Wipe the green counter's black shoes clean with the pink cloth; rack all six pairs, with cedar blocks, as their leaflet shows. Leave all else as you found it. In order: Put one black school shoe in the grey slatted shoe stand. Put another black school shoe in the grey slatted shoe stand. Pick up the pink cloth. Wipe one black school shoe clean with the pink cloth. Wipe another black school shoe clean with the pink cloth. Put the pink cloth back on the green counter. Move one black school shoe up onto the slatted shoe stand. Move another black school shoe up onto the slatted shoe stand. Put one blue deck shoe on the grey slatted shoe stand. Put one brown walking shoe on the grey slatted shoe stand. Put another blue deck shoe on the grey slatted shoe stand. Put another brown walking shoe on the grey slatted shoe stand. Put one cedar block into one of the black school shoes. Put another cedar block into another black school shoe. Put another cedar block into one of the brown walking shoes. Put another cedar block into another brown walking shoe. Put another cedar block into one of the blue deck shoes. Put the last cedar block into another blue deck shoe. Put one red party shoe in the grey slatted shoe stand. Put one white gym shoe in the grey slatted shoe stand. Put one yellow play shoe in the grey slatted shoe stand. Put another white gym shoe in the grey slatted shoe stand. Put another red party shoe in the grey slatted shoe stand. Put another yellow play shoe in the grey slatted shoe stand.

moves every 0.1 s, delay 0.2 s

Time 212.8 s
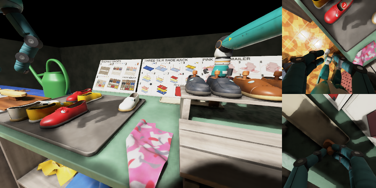C515 R595537374500600500591500542009t500487644i512514646m488513646e592469300 L439501301500600500591500542024t500521646i512480646m488480646e374448266 E500515

Rt500515493i500488495m500489495
Rm500490496
R500498500t500514494i500488495m500489496
R500491500i500487495
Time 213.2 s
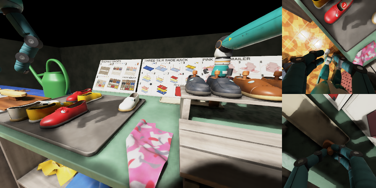C515 R595537374500600500591500542007t500488643i512513646m488512645e592469300 L439501301500600500591500542024t500521646i512480646m488480646e373448266 E500515

R500480500
R500462500t500511495i500489496m500492497
R500447500t500507497i500492497m500495498
R499439500i500493497
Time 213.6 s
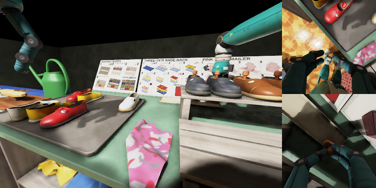C515 R595530374500600500591500542006t500488644i512513646m488511645e593466300 L439501301500600500591500542024t500521646i512480646m488480646e373448266 E500515

R501438499500501500500
R507444494500505500500
R516453487499512500500
R530467477499521500500
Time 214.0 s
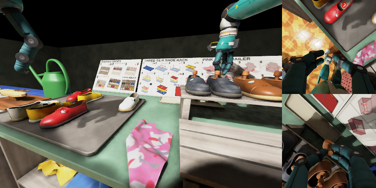C515 R596504374500600501592500540007t500488644i512513646m488511645e590455300 L439501301500600500591500542024t500521646i512480646m488480646e374448266 E500515

R541478469499529500500
R548484464500534501500t500508497i500492497
R550486462500536501500t500507497e542487463
R550486462499536500500
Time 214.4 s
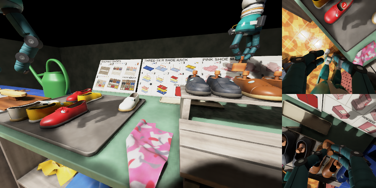C515 R610491363500600500600500506007t500488644i512513646m488511645e601446292 L439501301500600500591500542024t500521646i512480646m488480646e373448266 E500515

R549486462499536500500i500493497
R550486462500536500500
R551486462500537500500
R550488463499536500500
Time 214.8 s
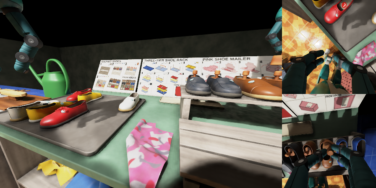C515 R632484347500600500589500454007t500488644i512513646m488511645e616442276 L439501301500600500591500542024t500521646i512480646m488480646e374448265 E500515

R548491465499534500500
R538504471499528500500
R527518479500520500500
R515524489500511500500
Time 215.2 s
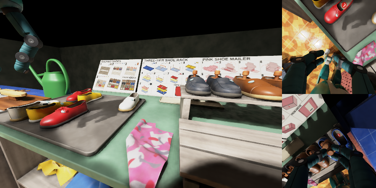C515 R653480331500600500553500415007t500488644i512513645m488511645e624441265 L439501301500600500591500542024t500521646i512480646m488480646e374448266 E500515

R506522495
R501514499
R500505500500500499500
hold
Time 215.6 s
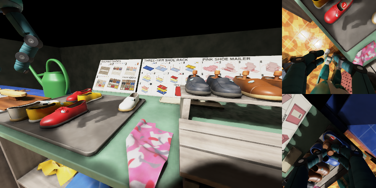C515 R658489326500600500541500409007t500488644i512513645m488511645e629444259 L439501301500600500591500542024t500521646i512480646m488480646e373448266 E500515

R499499500500500500500
hold
hold
R503505499498503499500m500496499
R505511498497505497500
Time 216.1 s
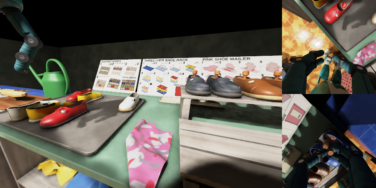C515 R658490326500600500540500409007t500488644i512513645m488511645e629445258 L439501301500600500591500542024t500521646i512480646m488480646e374448266 E500515

R503521498497504498500
R501528499498502499500
R501526500
R501520500
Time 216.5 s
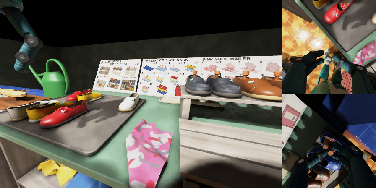C515 R659496326502600496536496407007t500488644i512513645m488512646e629446259 L439501301500600500591500542024t500521646i512480646m488480646e374448266 E500515

R500515500e501501497
R500512500t500505498i500495498m500496499e500499498
R500506500t500502500i500498500m500499500
Rt500499500i500501500m500501500
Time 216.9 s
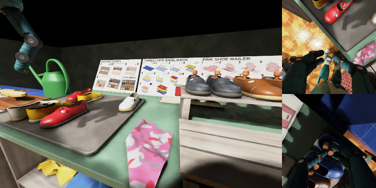C515 R660505325503600496535495407007t500488644i512513645m488512646e630448258 L439501301500600500591500542024t500521646i512480646m488480646e373448266 E500515

R500500500500501500500t500498500i500502500m500502500
Rt500497500i500503500m500504500
Rt500496500i500504500m500504500
hold
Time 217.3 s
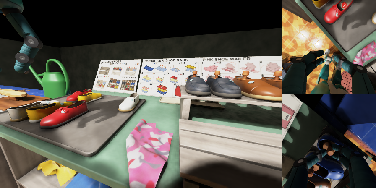C515 R660506326503600496535495406011t500486644i512515646m488514646e630448258 L439501301500600500591500542024t500521646i512480646m488480646e374448266 E500515

Rt500497500m500504500
Rt500497501i500502501
Rt500497501
Rm500502501
Ri500501500
hold
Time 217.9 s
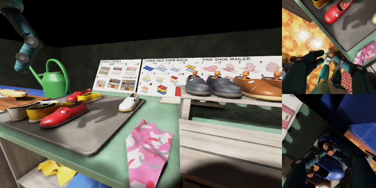C515 R660506326503600496535495406023t500480645i512520647m488520646e630448258 L439501301500600500591500542024t500521646i512480646m488480646e374448266 E500515

Rt500499500
hold
R500498500 L500501502t500505500i500496500m500496500
R500490500 L501503510501502500500t500513500i500487500m500487500
R498481501500499500500 L501506521502505500500t500517500i500482500m500483500
R490472504500497500500 L502511538503510499500i500486500
R479469507500495500500t500496500i500504500m500504500 L503516553504514499500m500492500
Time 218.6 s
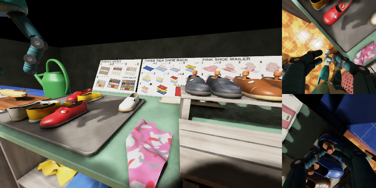C515 R660503325503600496535495406025t500479645i512520647m488521647e630448258 L440502304500600501592500540040t500529646i512472647m488472646e374448267 E500515

R462479513500491501500t500487500i500513500m500513500 L503519562505515500500t500503500
R447491517500487501500t500481500i500518500m500518500 L504520565505516500500e520514530
R440498520500484501500t500485500 L504520565506516500500e522514529
R438500520500484501500e490494514 L504519566507516501500e526514528
